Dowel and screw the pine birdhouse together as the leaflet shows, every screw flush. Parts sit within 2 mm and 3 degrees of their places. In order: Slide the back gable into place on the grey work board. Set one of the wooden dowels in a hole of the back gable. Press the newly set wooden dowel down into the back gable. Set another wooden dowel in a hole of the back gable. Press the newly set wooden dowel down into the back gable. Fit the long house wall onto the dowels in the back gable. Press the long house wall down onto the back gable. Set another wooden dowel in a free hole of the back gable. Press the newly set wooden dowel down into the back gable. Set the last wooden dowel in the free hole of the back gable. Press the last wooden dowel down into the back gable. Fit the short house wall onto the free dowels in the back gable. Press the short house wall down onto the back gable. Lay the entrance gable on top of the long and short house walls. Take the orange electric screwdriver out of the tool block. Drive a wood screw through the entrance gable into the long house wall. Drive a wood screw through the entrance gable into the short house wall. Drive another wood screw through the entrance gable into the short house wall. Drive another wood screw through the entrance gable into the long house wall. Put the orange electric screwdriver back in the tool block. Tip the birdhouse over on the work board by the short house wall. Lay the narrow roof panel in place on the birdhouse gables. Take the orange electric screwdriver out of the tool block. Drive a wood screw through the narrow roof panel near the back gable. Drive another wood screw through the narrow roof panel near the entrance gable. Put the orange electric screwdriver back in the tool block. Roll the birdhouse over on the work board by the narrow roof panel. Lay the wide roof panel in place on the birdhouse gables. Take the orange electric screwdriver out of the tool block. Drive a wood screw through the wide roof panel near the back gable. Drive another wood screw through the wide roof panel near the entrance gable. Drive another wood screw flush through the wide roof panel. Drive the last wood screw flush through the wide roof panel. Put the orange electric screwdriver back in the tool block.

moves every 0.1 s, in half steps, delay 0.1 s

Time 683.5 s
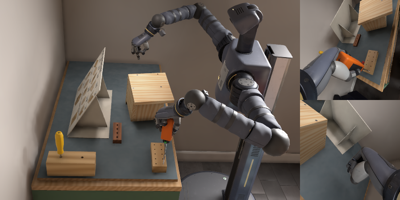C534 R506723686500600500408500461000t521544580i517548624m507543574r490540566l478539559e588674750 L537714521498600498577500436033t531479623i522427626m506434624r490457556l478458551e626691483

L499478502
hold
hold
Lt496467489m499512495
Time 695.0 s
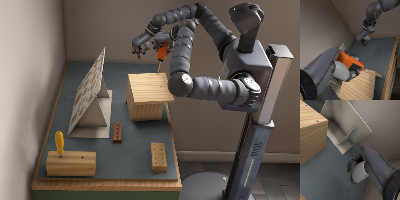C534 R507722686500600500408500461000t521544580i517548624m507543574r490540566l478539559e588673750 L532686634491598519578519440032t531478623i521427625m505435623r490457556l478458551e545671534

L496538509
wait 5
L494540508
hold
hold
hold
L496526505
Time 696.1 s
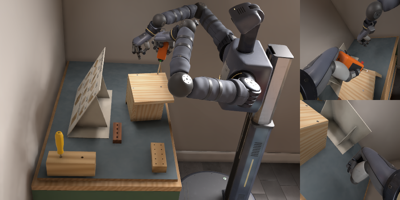C534 R507722686500600500408500461000t521544580i517548624m507543574r490540566l478539559e588673750 L532686634491598519578519441032t531478623i521427625m505435623r490457556l478458551e545671534

L498514499
L501500496
L504486491
L505468489
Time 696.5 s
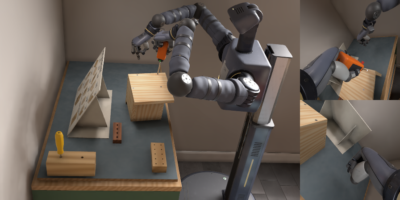C534 R506723687500600500408500461000t521544580i517548624m507543574r490540566l478539559e588674750 L532685633492598518578517439034t527479624i522427625m505433624r490457556l478458551e545671534

L504452491
L502452497t499466489m501515494
L502460501t501466489
L502478501
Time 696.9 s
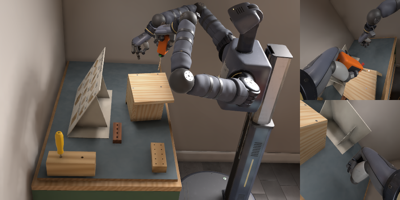C534 R506722687500600500408500461000t521544580i517548624m507543574r490540566l478539559e588673750 L533676632492598517577517438035t523479624i523427626m505431625r490457556l478458551e546667534

L500492500t502466488
hold
Lt502466488
hold
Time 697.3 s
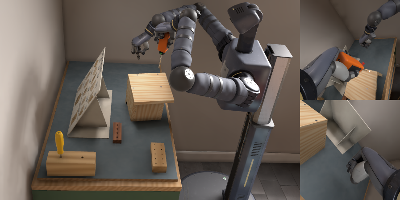C534 R506722687500600500408500461000t521544580i517548624m507543574r490540566l478539559e588673750 L533674632492598517577517438034t526479624i523427626m506432625r490457556l478458551e547665535

hold
hold
L501500498t500466488m499514494
hold
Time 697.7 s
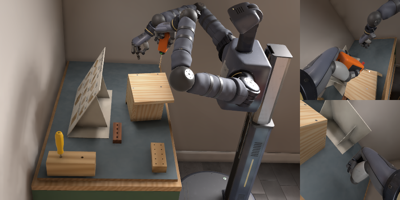C534 R506723687500600500408500461000t521544580i517548624m507543574r490540566l478539559e588673750 L533674632492598517577517438034t528479624i523427626m506432625r490457556l478458551e547665535

hold
Lt500466488
hold
L494502491
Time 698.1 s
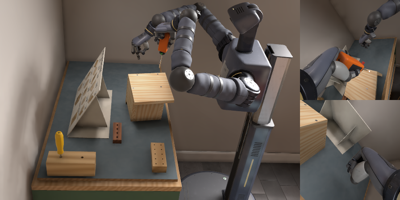C534 R506723687500600500408500461000t521544580i517548624m507543574r490540566l478539559e588673750 L533674632492598517577517438033t530479624i522427625m505433624r490457556l478458551e547665535

L481506472498496499500
L465512445497492498500
L452518426497490498500e521522444
L443520415497488498500
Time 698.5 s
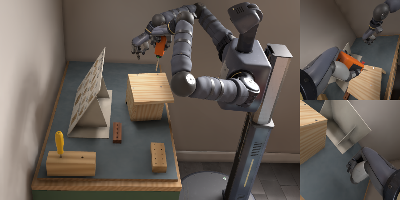C534 R506723687500600500408500461000t521544580i517548624m507543574r490540566l478539559e588673750 L527677623493599515579515441033t531479623i522427625m505434624r490457556l478458551e548668530

L440522409497486498500
L441522408497486498500
L440522409497486498500
L438522408496486499500
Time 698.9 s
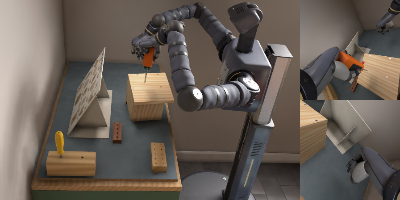C534 R506723687500600500408500461000t521544580i517548624m507543574r490540566l478539559e588673750 L514682603493599512585512449033t531479623i522427625m505434624r490457556l478458551e554675517

L439522407494486498500
L439522407495486496500e527518466
L440522409497486498500e526512472
L440522409496486499500
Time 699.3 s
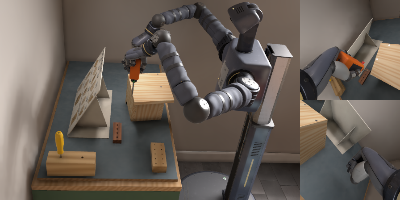C534 R506722687500600500408500461000t521544580i517548624m507543574r490540566l478539559e588673750 L500687582494599509591509458033t531479623i522427625m505434624r490457556l478458551e560681508

L440522409496488499500t499467489
L438522408497486498500
L438522408497486498500
L440522409497486498500
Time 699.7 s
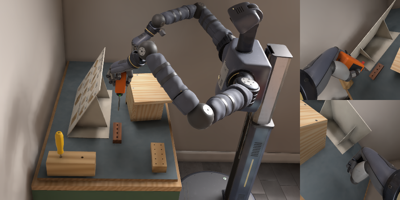C534 R506723687500600500408500461000t521544580i517548624m507543574r490540566l478539559e588673750 L486693562495600505594506468032t532479623i522427625m505434624r490457556l478458551e563684504

L438522411494486498500
L438522411494486498500e496498505
L440522409496486499500
L440520409496486499500
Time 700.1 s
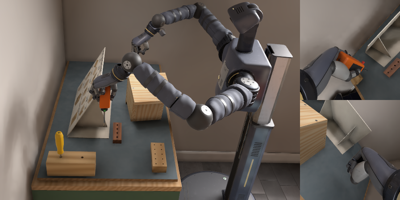C534 R506723687500600500408500461000t521544580i517548624m507543574r490540566l478539559e588673750 L472699541497600501597503478032t532478623i522427625m505434624r490457556l478458551e563685505

L438522411497488498500
L441522415497488498500
L446524424496488499500
L461528447497492500500
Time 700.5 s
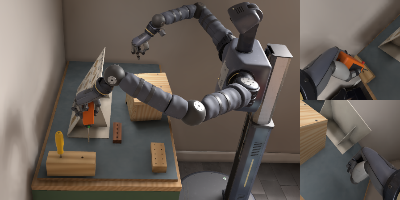C534 R506723686500600500408500461000t521544580i517548624m507543574r490540566l478539559e588673750 L458705521500600499599500487032t532478623i522427625m505434624r490457556l478458551e557685510

L482534477499496502500
L495528496
L500512500
hold
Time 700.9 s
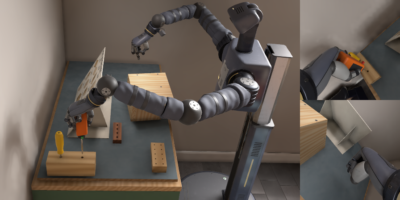C534 R506723686500600500408500461000t521544580i517548624m507543574r490540566l478539559e588673750 L455712515499600498600500490032t532478623i522427625m505434624r490457556l478458551e554687513

hold
hold
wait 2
L502494501
hold
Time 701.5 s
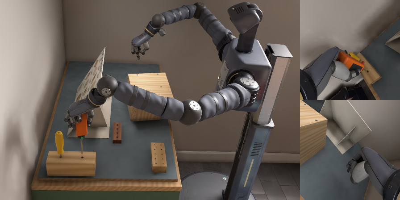C534 R506723687500600500408500461000t521544580i517548624m507543574r490540566l478539559e588673750 L454712515499600498600501490032t532478623i522427625m505434624r490457556l478458551e554687513

hold
hold
L501500498500504500500
L502504497497508500500
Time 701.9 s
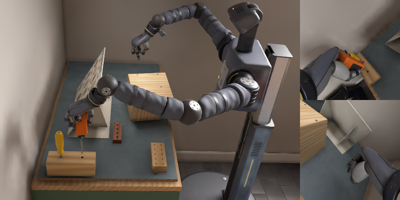C534 R506723687500600500408500461000t521544580i517548624m507543574r490540566l478539559e588673750 L454711516499600498599501490032t532478623i522427625m505434624r490457556l478458551e554687513

L504508495497510500500
L502512497500508500500
L501518498
L500528500
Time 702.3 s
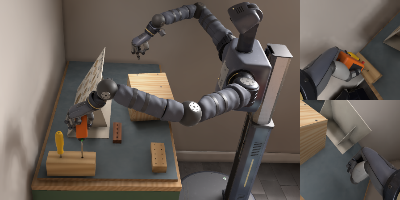C534 R506723686500600500408500461000t521544580i517548624m507543574r490540566l478539559e588673750 L455714515499600497599501484032t532478623i522427625m505434624r490457556l478458551e554688513

L500542500
L502554501e508524489
L503556500t497467489i498520495e509520487
L503548500
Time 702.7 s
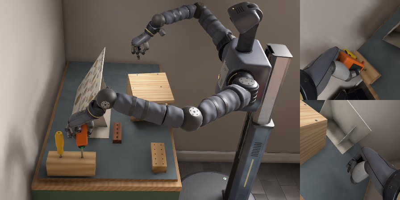C534 R506723687500600500408500461000t521544580i517548624m507543574r490540566l478539559e588673750 L454725515499600497599500484032t532478623i522427625m505434624r490457556l478458551e556693511

L502526501
hold
hold
hold
hold
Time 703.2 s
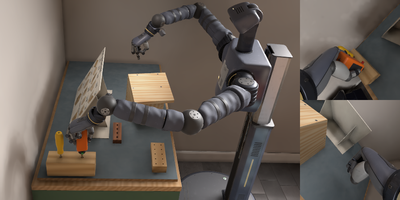C534 R506723687500600500408500461000t521544580i517548624m507543574r490540566l478539559e588673750 L455730515499600497599501484032t532478623i521427625m505434624r490457556l478458551e557696510

L501498498t498483496i500510498m500506497
Lt499500500i500501500m500501500
L502498501t500501500i500498500m500499500
Lt500502500i500497500m500497500
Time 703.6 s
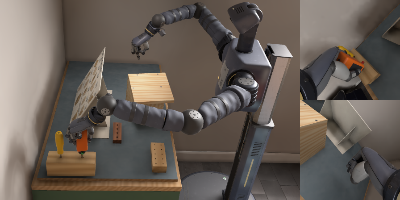C534 R506723687500600500408500461000t521544580i517548624m507543574r490540566l478539559e588673750 L454730514499600497599501484034t532479624i521427626m505434624r490457556l478458551e557696510

Lt501502500i500496500m500496500
Lt496507500i500492500m500490500r500501502l500501501
Lt490515501i501485500m500482501r500501504l501502505
Lt487513501i502487500m501484501l500501503
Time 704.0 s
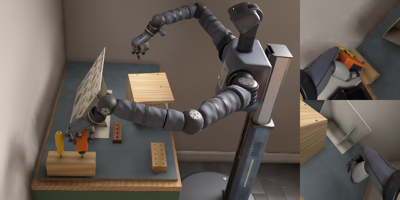C534 R506723687500600500408500461000t521544580i517548624m507543574r490540566l478539559e588673750 L455730515499600497599501484042t532483624i521422626m505428625r490458556l478458551e557696510

Lt489508500i502493499r500501506l501502506
Lt492502500i502500500m501496500r500501505
Li501502500r500501505
Lt497500500r500500502l500500502
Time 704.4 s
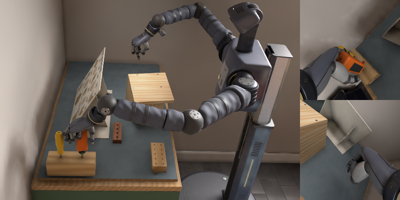C534 R506723687500600500408500461000t521544580i517548624m507543574r490540566l478539559e588673750 L455730515499600497599501484068t518495624i523410625m506413625r490459563l479461557e557696510

Lr500500502
hold
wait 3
L500500497
hold
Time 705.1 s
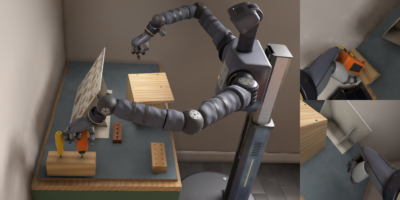C534 R506723687500600500408500461000t521544580i517548624m507543574r490540566l478539559e588673750 L455730515499600497599501484068t515495624i523412626m506412625r490459566l478461559e557696510

L500500500
hold
hold
L500482500
L500464500
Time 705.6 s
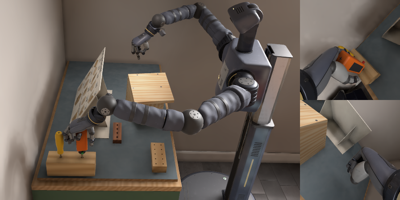C534 R506723687500600500408500461000t521544580i517548624m507543574r490540566l478539559e588673750 L455730514499600497599500484068t515495624i523412626m506412625r490459566l478461559e556695510

L500448500
L502440501
L500436503
L500438500
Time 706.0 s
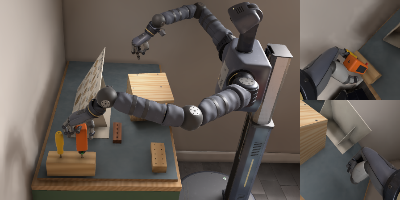C534 R506723687500600500408500461000t521544580i517548624m507543574r490540566l478539559e588673750 L455720514499600497599501484068t515495624i523412626m506412625r490459566l478461559e555691512

L501448498
L500462500
L500480500
hold
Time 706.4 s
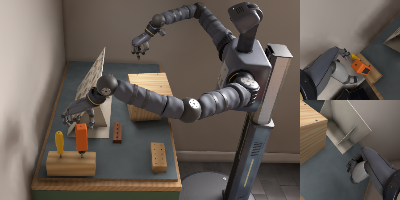C534 R506723687500600500408500461000t521544580i517548624m507543574r490540566l478539559e588673750 L455709514499600497599501484068t515495624i523412626m506412625r490459566l478461559e553685515

L500500500
hold
Ri500501500
Rt500500507i499509502m499500504r500500501
Rt498492529i499528505m499502521r500499513l501498506
Rt495468543i500544503m498524542r499509538l500500526
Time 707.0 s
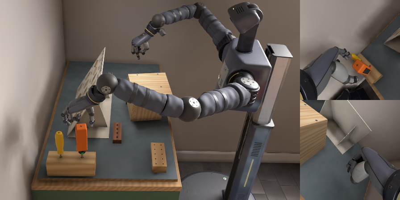C534 R506723687500600500408500461000t521544582i517549625m506543575r490540566l478539559e588673750 L455708514499600497599501484068t515495624i523412626m506412625r490459566l478461559e553685515

Rt495449535i504546498m498555545r497545554l497525546
Rt496453516i505533495m499554530r498562542l493560539
Rt498470501m500539511l494563518
Rt499487497m500519500r500530500l498540499
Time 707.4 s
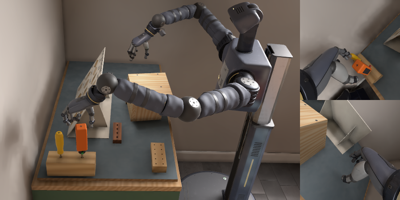C534 R506723687500600500408500461076t516501625i519597627m504587625r488575622l475560606e588673750 L455708514499600497599501484068t515495624i523412626m506412625r490459566l478461559e553685515

Rt500495499r500513498l500514495
Rl500506497
Rl500505497 L500492500t500508500i500492500m500492500
L503474500t500516499i500484499m500483500
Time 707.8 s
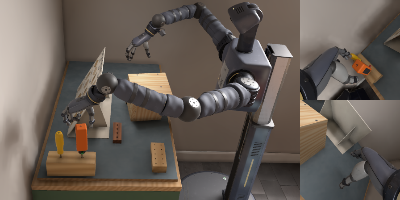C534 R506723687500600500408500461096t515488623i521602625m504606625r488606622l472601604e588673750 L455708514499600497599501484068t515495624i523412626m506412625r490459566l478461559e553685515

L519466501t500516499i500484499m500483500
L548476502e540500452
L575488502
L592492502
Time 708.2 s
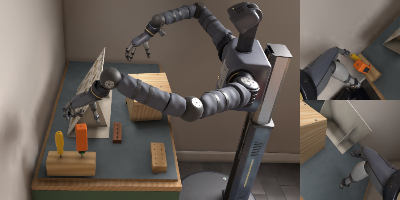C534 R506723687500600500408500461096t515488623i521602625m504606625r488607622l473602603e588673750 L459702515499600497599501484096t515511623i524395624m506395626r490459566l478461559e557684511

L594494504
L585494505
L571494507
L555496505
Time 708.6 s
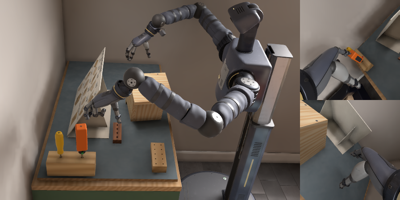C534 R506722686500600500408500461096t515488623i521602625m504606625r488607622l473602603e588673750 L479701515498600497599501484096t515512623i523396625m506394626r490459566l478461559e573688497

L536498501
L516500499
hold
L499500502
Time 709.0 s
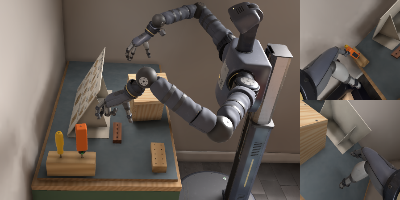C534 R506722687500600500408500461096t515488623i521602625m504606625r488607622l473602603e588673750 L487700516499600497599501484096t515512623i523396625m506394626r490459566l478461559e579689493

hold
hold
hold
hold
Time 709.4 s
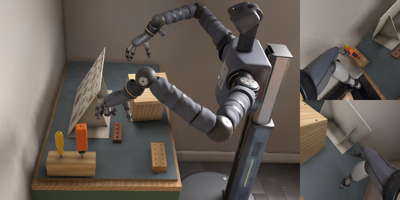C534 R506723687500600500408500461096t515488623i521602625m504606625r488607622l473602603e588673750 L487700516499600497599501484096t515512623i523396625m506394626r490459566l478461559e579688493

hold
hold
hold
hold
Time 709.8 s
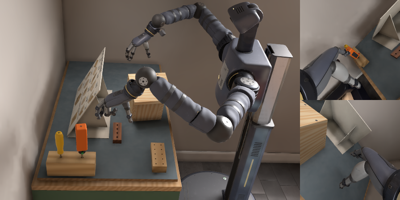C534 R506723687500600500408500461096t515488623i521602625m504606625r488607622l473602603e588673750 L487700516499600497599501484096t515512623i523396625m506394626r490459566l478461559e579688493

hold
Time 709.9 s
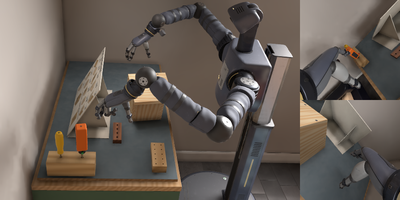C534 R506723687500600500408500461096t515488623i521602625m504606625r488607622l473602603e588673750 L487700516499600497599501484096t515512623i523396625m506394626r490459566l478461559e579688493

hold
hold
hold
hold
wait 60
done
